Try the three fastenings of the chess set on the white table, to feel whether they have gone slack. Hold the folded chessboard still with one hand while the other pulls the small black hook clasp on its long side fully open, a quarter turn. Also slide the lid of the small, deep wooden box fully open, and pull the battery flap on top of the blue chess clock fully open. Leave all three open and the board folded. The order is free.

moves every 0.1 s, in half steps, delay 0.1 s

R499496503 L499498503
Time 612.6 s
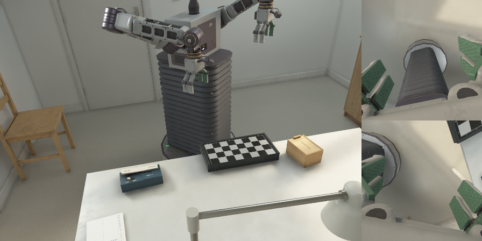C532 R506644548500600501443501418112e415571589 L592610601500600499442499419112e614568699

R499500503 L499502503
R499512503e504516495 L499512503e499516496
R499526503e502532496 L501526504e498532497
R499540503e502544496 L501540504e499544496
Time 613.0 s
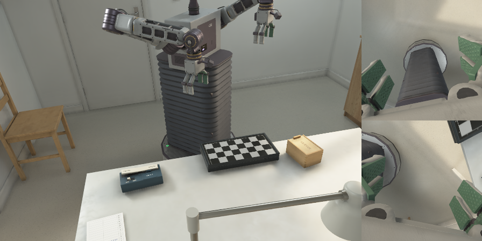C532 R506647548500600501443501418112e415572589 L592612601500600500442500419112e614569699

R499546503e503546493 L499548503e502548496
R499546503e503544493 L498546504e502546496
R499538503e502542496 L498538504e499542496
R498534504e502542496 L499534503e497542495
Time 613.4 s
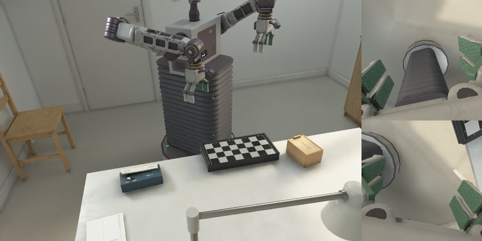C532 R506658547500600501443501418112e415581589 L592623601500600500442500419112e615579699

R498536504e502542496 L499538503e498542494
R499536503e504542495 L499538503e499542496
R501536502e504542495 L499536503e498542497
R499538503e502544496 L499538503e498544497
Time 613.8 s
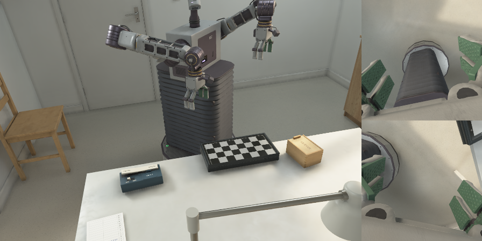C532 R506666548500600501443501418112e415590589 L592632601500600500442500419112e615588699

R499538503e502546496 L499538503e499544496
R499528503e501544497 L499530503e497540495
R499514503e501532497 L499516503e495530496
hold
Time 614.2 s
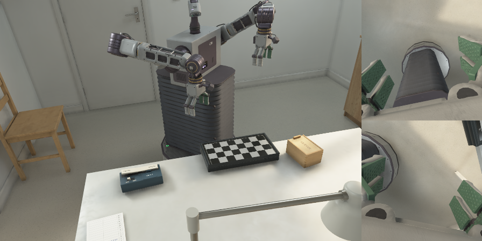C532 R506674548500600501443501418112e415599589 L593640601500600500442500419112e614597699

hold
hold
hold
L499498503
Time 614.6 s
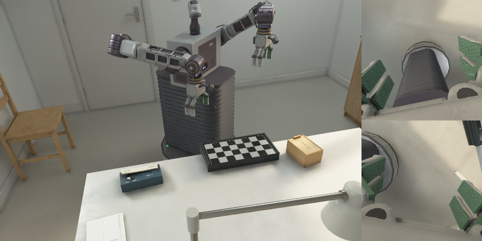C532 R506674548500600501443501418112e415601589 L592640601500600500442499419112e614598699

R493498493499502498491
R481498475496506498500
R466498453493512497482
R454498435492518496500
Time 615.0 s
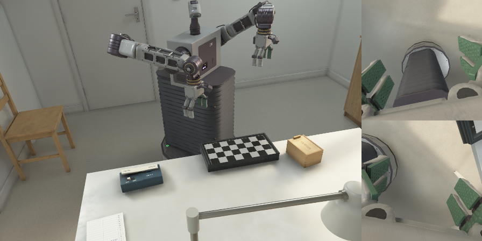C532 R503674543501600499440500420099e414601590 L592640601500600500442500419112e614598699

R446496423492520496491
R444496420492520496500
R445498419489520495490
R445498419489520495500e500500500
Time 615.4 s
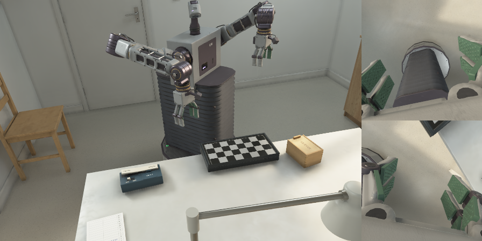C532 R492675526505600493429499430083e412601593 L592640601500600500442500419112e614598699

R444496420489520495489e502500496
R444496420489520495500e503506491
R444498420489520495489e501510487
R444498420489520495500e504514481
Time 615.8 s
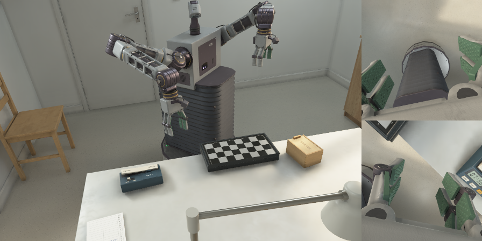C532 R480675507507599486419498442064e412601593 L592640601500600500442500419112e614598699

R445496419489520495490e506514477
R445498419489522495500e508516473
R447498420489522495490e509520470
R449498424489520495500e509522470
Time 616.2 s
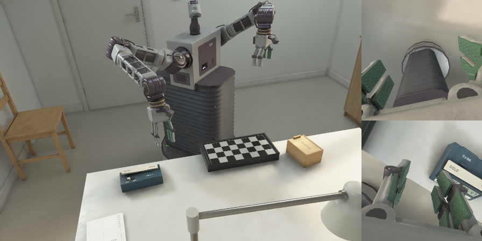C532 R468675488509597478410498456046e413604589 L592640601500600500442500419112e614598699

R449504424489520495500e512524468
R448514422489520495500e514528464
R453524430491518494500
R464528447492516496500
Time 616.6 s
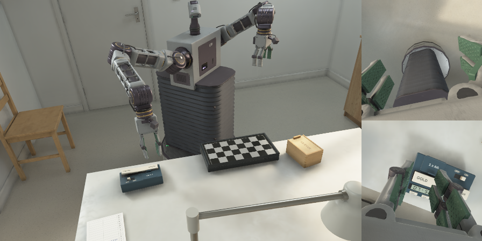C532 R456678470509595471405500469039e415610583 L592640601500600500442500419112e614598699

R479522468493510497500
R492510488496504501500
hold
hold
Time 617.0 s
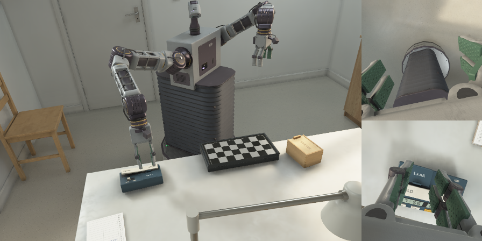C532 R452682464508594467403500475039e416614579 L592640601500600500442500419112e614598699

hold
R499496503
hold
R499492506
hold
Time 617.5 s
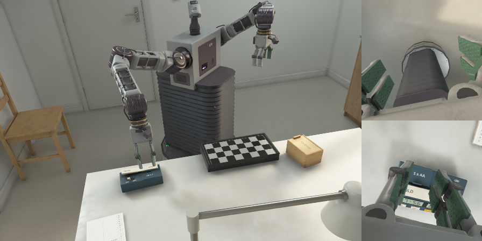C532 R452682464508594467403500475039e416613579 L592640601500600500442500419112e614598699

R501494504
hold
hold
R500512500500500500494
R502526496500500500488
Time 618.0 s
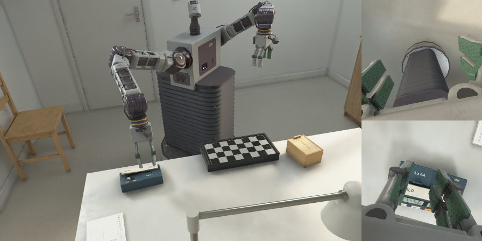C532 R452682464508594467403500475039e416613579 L592640601500600500442500419112e614598699

R503534493
R501532494
R501524497
R501514502
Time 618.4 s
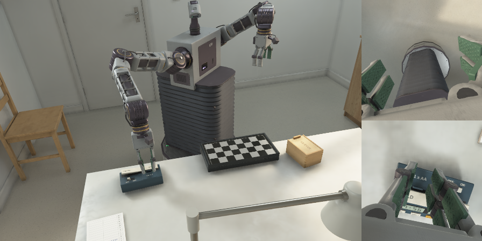C532 R453689463508594467403500475027e417616577 L592640601500600500442500419112e614598699

R501506502
hold
R499498503
R499498503500500500491
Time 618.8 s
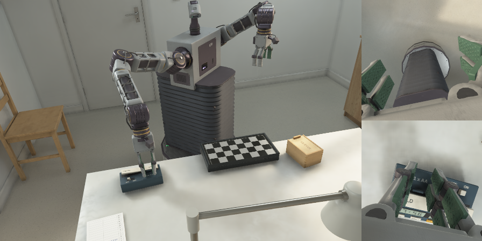C532 R453692462508594467403500475027e417617576 L592640601500600500442500419112e614598699

R499496503
hold
hold
hold
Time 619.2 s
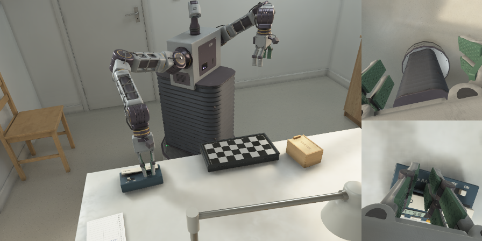C532 R453692462508594467403500475020e417617576 L592640601500600500442500419112e614598699

R499492503
R501488502
R500482500
R501478497499500498500
R502476492
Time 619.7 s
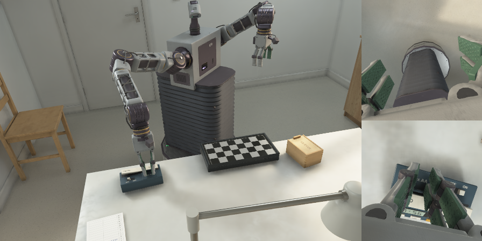C532 R453691462508594467403500475020e417617576 L592640601500600500442500419112e614598699

R504476488
R505478482
R505482479
R506486477
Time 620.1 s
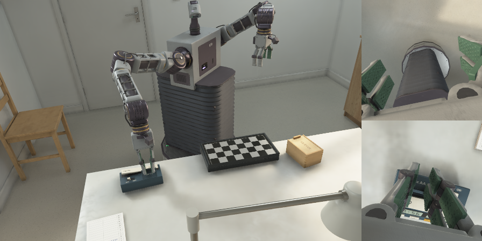C532 R454686459509594467403500475020e419618574 L592640601500600500442500419112e614598699

R508490473
R507496471
R508500473
R508504476
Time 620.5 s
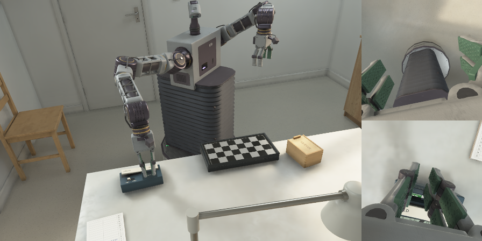C532 R456684453509594467403500475020e422624569 L592640601500600500442500419112e614598699

R505504479
R504504485
R503504486
R502502492500500500500
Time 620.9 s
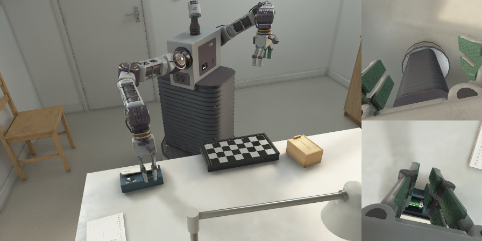C532 R457686447509594467403500475020e426630564 L592640601500600500442500419112e614598699

R501498497
hold
hold
hold
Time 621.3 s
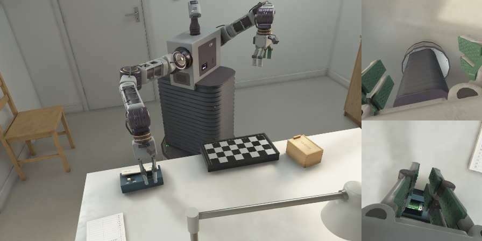C532 R457686446509594468403500475020e428633563 L592640601500600500442500419112e614598699

R501496502499500498507 L497506488493504497493
R502494499499500498510 L493514468487510494486
R502480499 L488524450481516489500
R501466504498500501508 L485528438475518488491
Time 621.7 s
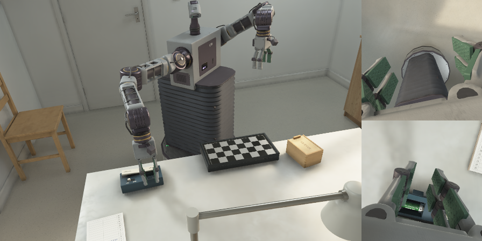C532 R458686445509594468403501475030e428634562 L591642596503600493438496422098e614599698

R512458518 L484530433472520487500
R527458533496502501510 L485530435472520487492
R543462550493502500500 L488528438475518488500
R554466563491502501510e472438538 L487528441475518488492e490512478
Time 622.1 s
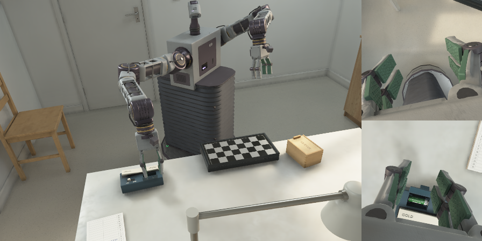C532 R462678449508593465403500476048e426629565 L588650581510596474426489433083e613602693

R558476569493502500500e478444536 L486528440474518486500
R562486571493500500500 L485528435472520487492
R566492574493500500500 L485530431472520487500
R570494576493502500500 L486530432472520487493
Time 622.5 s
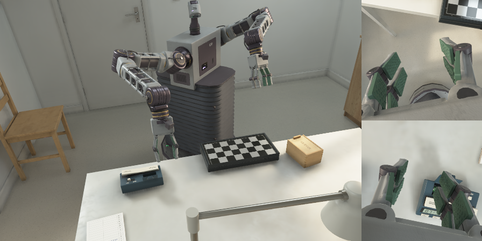C532 R475674464507591459403497477056e420615574 L585657566513588455416486447068e611605689

R571494577493502500500 L484530433472520487500
R571492577492502498500 L484528433472520487493
R568492577492502498500 L484528433471520486500
R568494577493502500500 L484528433471520486492
